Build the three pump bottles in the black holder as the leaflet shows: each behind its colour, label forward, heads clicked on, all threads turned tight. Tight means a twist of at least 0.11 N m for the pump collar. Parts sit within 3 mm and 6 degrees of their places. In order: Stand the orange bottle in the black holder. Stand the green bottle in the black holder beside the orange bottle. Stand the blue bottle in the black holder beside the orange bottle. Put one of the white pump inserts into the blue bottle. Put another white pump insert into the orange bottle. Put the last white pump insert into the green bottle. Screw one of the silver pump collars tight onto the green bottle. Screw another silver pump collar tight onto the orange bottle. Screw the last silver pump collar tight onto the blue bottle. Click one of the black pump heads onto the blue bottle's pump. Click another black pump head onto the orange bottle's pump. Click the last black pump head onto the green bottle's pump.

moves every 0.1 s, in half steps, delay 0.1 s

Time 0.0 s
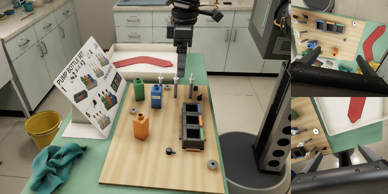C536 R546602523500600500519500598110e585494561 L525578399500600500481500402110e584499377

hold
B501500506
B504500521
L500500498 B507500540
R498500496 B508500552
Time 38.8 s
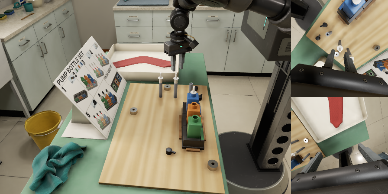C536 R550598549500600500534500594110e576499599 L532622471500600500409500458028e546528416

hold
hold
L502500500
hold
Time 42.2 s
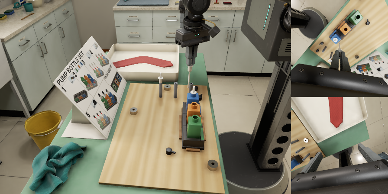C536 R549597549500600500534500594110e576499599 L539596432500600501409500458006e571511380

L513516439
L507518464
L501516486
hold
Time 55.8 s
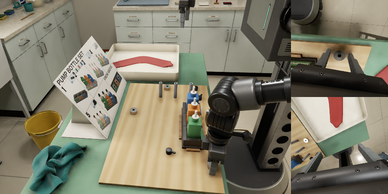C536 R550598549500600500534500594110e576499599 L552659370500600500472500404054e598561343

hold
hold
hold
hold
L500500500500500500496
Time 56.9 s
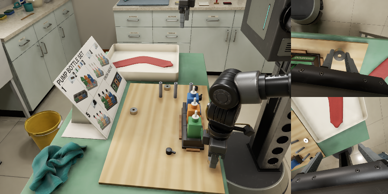C536 R549598549500600500534500594110e576499599 L551651371499600500473500404033e599559343

L482368549500476498500e477426516
L474378568500468498500e455412530
L467400585498460498500e440412541
L464420595500456498500e431416554
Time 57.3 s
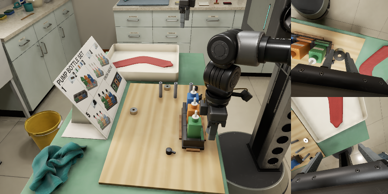C536 R550597549500600500534500594110e576499599 L548627381500600500490500401033e596547345

L464448589500456500500e435428557
L472470574500462500500e448446550
L479494552500474500500e461476533
L489508533502484500500
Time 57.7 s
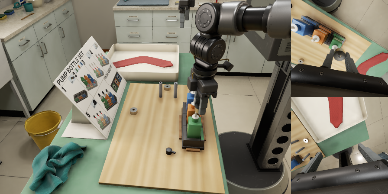C536 R549598549500600500534500594110e576499599 L541618397500600499517499401033e584533355

L495512514
hold
hold
hold
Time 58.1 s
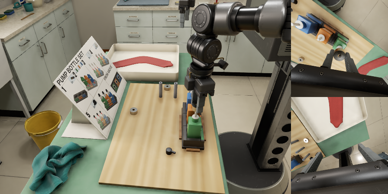C536 R549598549500600500534500594110e576499599 L540619399500600500522500402033e580533358

hold
hold
L500518500
L500538500
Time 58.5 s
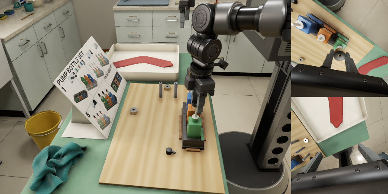C536 R549598549500600500534500594110e576499599 L540619400500600500521500402033e580533358

L500548500
L498542500
L498534500
L500526500
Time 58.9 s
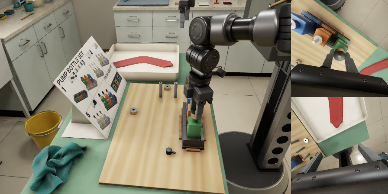C536 R549598549500600500534500594110e576499599 L540628400500600500521500402033e578537358

L500514500
hold
L500502500
hold
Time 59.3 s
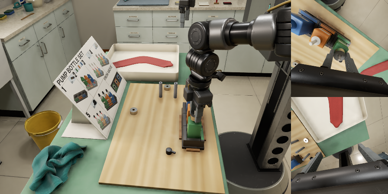C536 R550598549500600500534500594110e576499599 L540630400500600500521500402033e577539358

hold
L500502500500548500500e497490506
L500502500500598500500
L502502502500628500500
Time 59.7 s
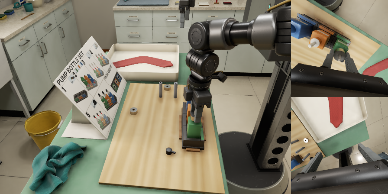C536 R550598549500600500534500594110e576499599 L540630399500600500503500400033e578538358

L502502500500630500500
L500502500500632500500e497490506
L500502500500634500500
L500502500500634500500
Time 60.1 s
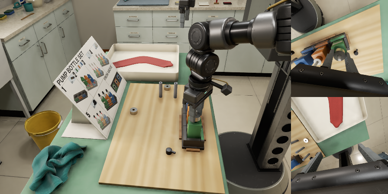C536 R550598549500600500534500594110e576499599 L540630400500600500426500433033e578537358

L502502500500632500500
L500502500500632500500e500510496
L500502500500632502500
L500502500500632502500
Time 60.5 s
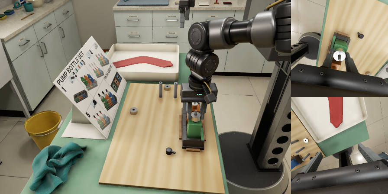C536 R550598549500600500534500594110e576499599 L540630400501600500401501516033e577537358

L500502500500632502500
L500502500500632500500e500492502
L500502500500634500500
L500500500500632500500
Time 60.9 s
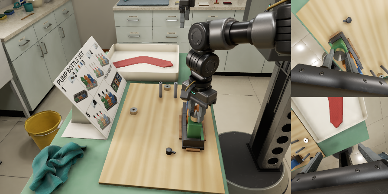C536 R550598549500600500534500594110e576499599 L540631399500600500449500586033e577537358

L500500500500632500500
L500500500500632500500e503510494
L500500500502634500500
L500500500502632500500
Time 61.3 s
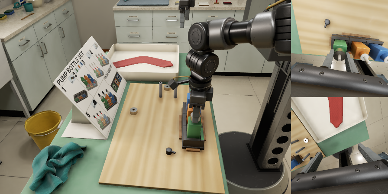C536 R549598549500600500534500594110e576499599 L540631399500600499535501594033e577537358

L500500500500632500500e500494502
L500500502500632500500
L500500502500632500500
L500500502500632500500e497492506
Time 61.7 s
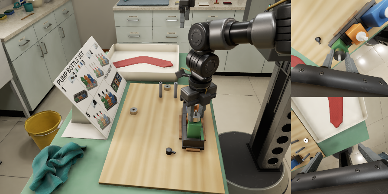C536 R549598549500600500534500594110e576499599 L540631399500600500595500533033e577537358

L500500500502632500500e500500502
L500500500500632500500
L500500500500624500510
L500500502500584500509
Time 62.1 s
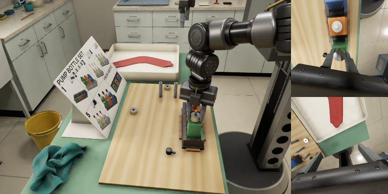C536 R549598549500600500534500594110e576499599 L540631399500600500585500448033e577537358

hold
L500500500500508500500
hold
L500500500
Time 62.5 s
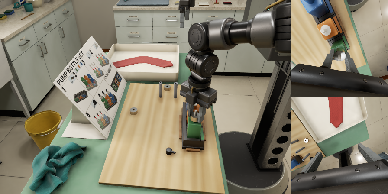C536 R549598549500600500534500594110e576499599 L540631399500600500568500427034e577537358

hold
hold
L500500500500492500500
L500500500500450500500
L500500500500402500500
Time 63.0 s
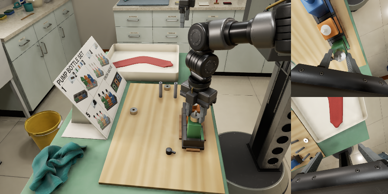C536 R549598549500600500534500594110e576499599 L540631400500600500570500428042e577537358

L500500500500374500500
L500500500500368500500
L500500500500366500500e500506498
L500500500500366500500
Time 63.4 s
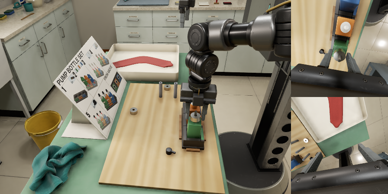C536 R549598549500600500534500594110e576499599 L540631399500600500600500493042e577539358

L500498500500366500500
L502500500500366500500e500504500
L502500500500364500500
L500500500500366500500
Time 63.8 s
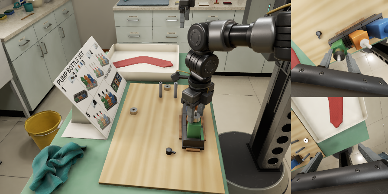C536 R549598549500600500534500594110e576499599 L540631399500600500567500574042e578540357

L500500500500364500500
L500500500500366500500e500502500
L502500500500366500500
L502498500500366500500
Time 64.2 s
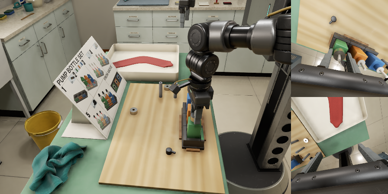C536 R549598549500600500534500594110e576499599 L540631399500600500484500599042e578542357

L502500500500366500500
L500500500500368500500e498502502
L500500500500366498500
L500498502500374500488
